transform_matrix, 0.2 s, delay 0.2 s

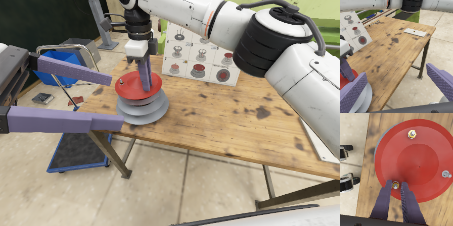R 559 19 159, 0 0 -100, 96 -29 0, 20. L 349 79 298, 21 -83 -52, -95 -29 8, 128. Base. Camera 147 -10 474, 64 -8 -76, -13 -99 0
right matrix: 0.286 0.958 -0.003 0.559 0.958 -0.286 0.004 0.019 0.003 -0.004 -1.000 0.159; gripper: 0.020
left matrix: 0.215 -0.955 0.205 0.349 -0.483 -0.287 -0.827 0.079 0.849 0.079 -0.523 0.298; gripper: 0.128
base: 0.000 0.000 0.000

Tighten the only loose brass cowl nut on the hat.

right matrix: -0.205 0.979 -0.004 0.558 0.979 0.205 0.003 0.020 0.003 -0.003 -1.000 0.159
